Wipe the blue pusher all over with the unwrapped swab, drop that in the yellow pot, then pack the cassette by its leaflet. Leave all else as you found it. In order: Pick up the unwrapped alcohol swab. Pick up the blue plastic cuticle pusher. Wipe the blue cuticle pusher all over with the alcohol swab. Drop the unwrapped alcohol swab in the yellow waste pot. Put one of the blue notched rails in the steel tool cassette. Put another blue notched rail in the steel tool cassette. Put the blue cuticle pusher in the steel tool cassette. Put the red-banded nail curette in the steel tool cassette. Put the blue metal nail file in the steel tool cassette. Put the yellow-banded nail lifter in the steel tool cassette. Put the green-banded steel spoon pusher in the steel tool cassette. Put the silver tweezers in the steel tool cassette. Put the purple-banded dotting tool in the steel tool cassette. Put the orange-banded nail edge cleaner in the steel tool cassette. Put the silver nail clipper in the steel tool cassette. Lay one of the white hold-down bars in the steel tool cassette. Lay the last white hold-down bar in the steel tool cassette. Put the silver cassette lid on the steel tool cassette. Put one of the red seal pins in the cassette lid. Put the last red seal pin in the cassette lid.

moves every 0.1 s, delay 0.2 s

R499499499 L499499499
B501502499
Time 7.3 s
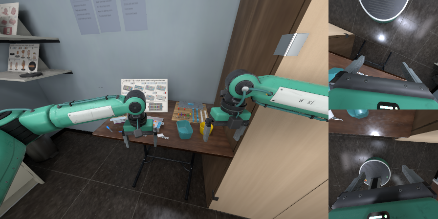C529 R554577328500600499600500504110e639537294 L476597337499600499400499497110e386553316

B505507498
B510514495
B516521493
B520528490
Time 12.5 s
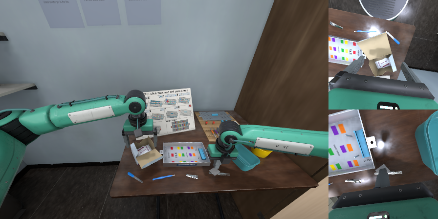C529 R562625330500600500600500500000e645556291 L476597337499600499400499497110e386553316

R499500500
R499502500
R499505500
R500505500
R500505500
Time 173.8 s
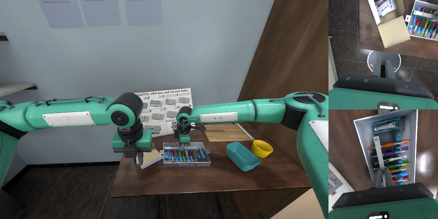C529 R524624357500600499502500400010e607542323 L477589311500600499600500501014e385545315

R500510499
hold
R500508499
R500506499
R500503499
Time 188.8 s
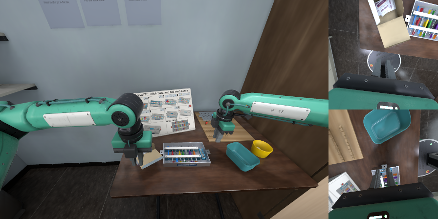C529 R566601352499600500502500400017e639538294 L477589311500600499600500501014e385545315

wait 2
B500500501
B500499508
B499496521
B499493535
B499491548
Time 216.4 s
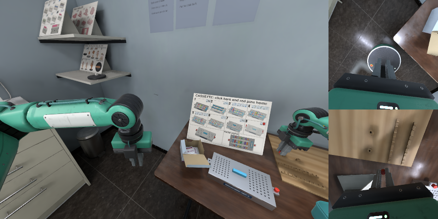C529 R643616342501600501479501402012e661560250 L477590311500600499600500501014e384546315

R432499499500508501500e493484529
R432499500500507501500e490482535
R432499500500507500500e486482541
R432499500500508500500e483481544
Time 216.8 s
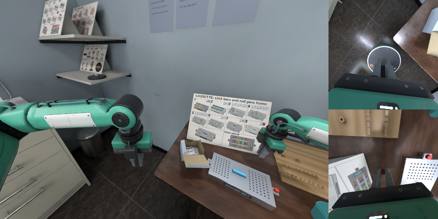C529 R615616340500600500468500405012e659556258 L477590311500600499600500501014e384546315

R432499500500508501500e479483547
R433499500500507501500e475482548
R435499500500507501500e471483548
R439500500500507501500e470487545
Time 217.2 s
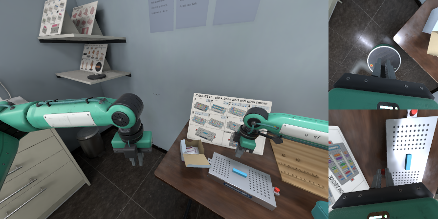C529 R587615340501600500457500410012e653548276 L477590311500600499600500501014e385546315

R452503500500505501500e474491536
R467505500500503501500
R484504500500502501500
R495501499
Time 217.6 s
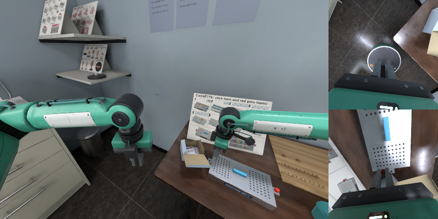C529 R563616340500600499449500414012e641542294 L477590311500600499600500501014e385546315

hold
hold
hold
R498500498
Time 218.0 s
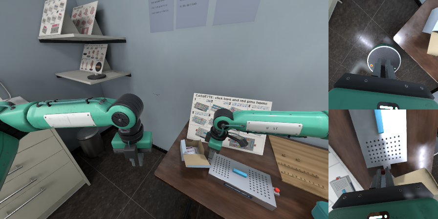C529 R558617340499600499448499415012e638542297 L477590311500600499600500501014e385546315

R497501496500500499500
R497501494
R497501494
R497501494
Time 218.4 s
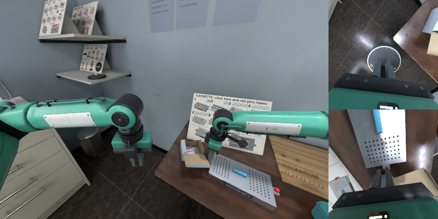C529 R558618340500600499447499415012e638542297 L477590311500600499600500501014e385546315

R497501495
hold
hold
R500501499
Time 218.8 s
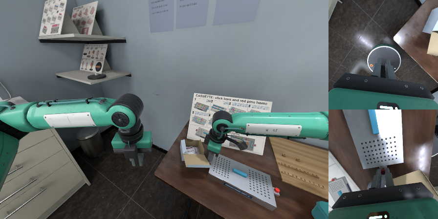C529 R557618338500600499448499415012e638542298 L477590311500600499600500501014e385546315

R500503499
R500504499
R499504499
R499504499
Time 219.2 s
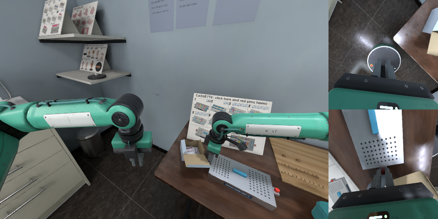C529 R557620338500600499448499415012e638542298 L477590311500600499600500501014e385546315

R500506500
R500506500
R500507500
R500508500
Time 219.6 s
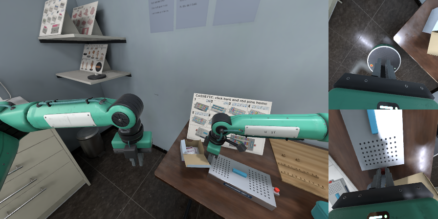C529 R557621338500600499448499415012e638543299 L477590311500600499600500501014e385546315

R500508500
R500506500
R500505500
R500503500
R500500500
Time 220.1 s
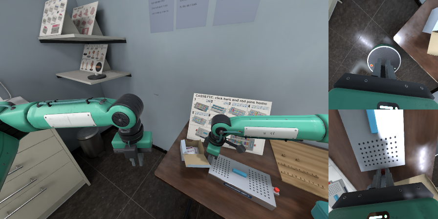C529 R557622338500600499448499415012e638544299 L477590311500600499600500501014e385546315

R500498500
R500497500
hold
R499497500501500499500
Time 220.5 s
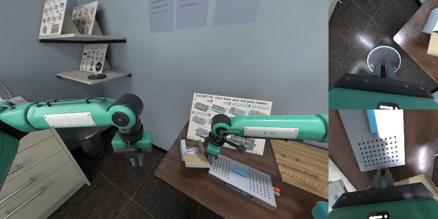C529 R557622337500600499448499415012e638544298 L477590311500600499600500501014e385546315

hold
hold
R499499499
hold
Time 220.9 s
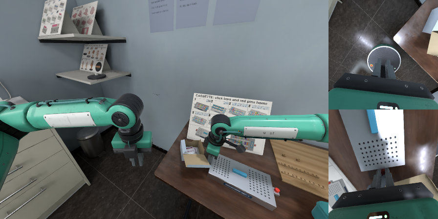C529 R557622337501600499448500415012e637544299 L477589311500600499600500501014e385546315

hold
hold
R499499499500500500511
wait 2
R500499499
hold
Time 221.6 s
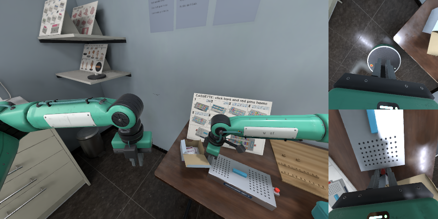C529 R557622337501600499448500415023e637543299 L477590311500600499600500501014e385546315

R500491499
R500481499
R502474497
R506472493
R514470488
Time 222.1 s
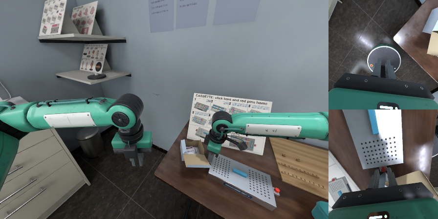C529 R557617337501600499448500415023e638542298 L477590311500600499600500501014e385546315

R522469482
R526468478e522497466
R527468477e520500466
R526469478e518502467
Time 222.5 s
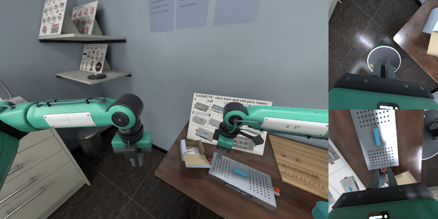C529 R563606333501600500448500415023e644540289 L477590311500600499600500501014e385546315

R524471480e517504469
R520476483e512505476
R514483488e507504485
R507490493e504501492
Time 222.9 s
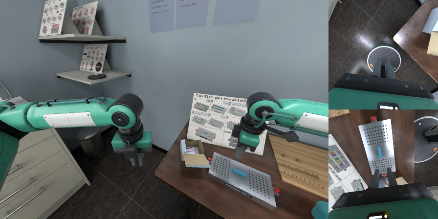C529 R575592323500600500448500415023e652541274 L477590311500600499600500501014e385546315

R502495497
hold
hold
hold
